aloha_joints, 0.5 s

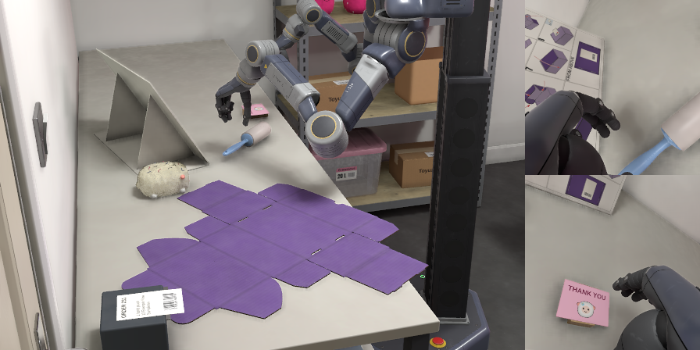R joints 68 43 -68 126 35 -97 27, 426 -245 126, 0 0 -100, 100 0 0, 96, tips 15 -12 123, 21 106 124, 4 106 125, -13 107 122, -28 104 102. L joints 36 52 -65 101 45 -81 12, 512 80 106, 0 0 -100, -83 56 0, 49, tips 15 -15 124, 24 -79 125, 6 -79 125, -10 -40 66, -21 -39 60. Torso joints 558. Base. Camera 271 1963 792, 8 -91 -41, -100 -8 -3
[0.622, 0.912, -1.127, 1.763, 0.784, -1.407, 0.209, 0.51, 0.015, -0.015, 0.124, 0.024, -0.079, 0.125, 0.006, -0.079, 0.125, -0.010, -0.040, 0.066, -0.021, -0.039, 0.060, 1.192, 0.758, -1.186, 2.197, 0.611, -1.698, 0.468, 1.00, 0.015, -0.012, 0.123, 0.021, 0.106, 0.124, 0.004, 0.106, 0.125, -0.013, 0.107, 0.122, -0.028, 0.104, 0.102, 0.558, 0.000, 0.000, 0.000]

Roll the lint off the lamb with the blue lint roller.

[0.660, 0.836, -1.198, 1.737, 0.725, -1.322, 0.178, 0.28, 0.015, -0.025, 0.123, 0.023, -0.073, 0.125, 0.006, -0.073, 0.124, -0.010, -0.040, 0.065, -0.021, -0.039, 0.058, 1.194, 0.755, -1.189, 2.197, 0.609, -1.696, 0.466, 1.00, 0.015, -0.012, 0.123, 0.021, 0.106, 0.124, 0.004, 0.106, 0.125, -0.013, 0.107, 0.122, -0.028, 0.104, 0.102, 0.559, 0.000, 0.000, 0.000]
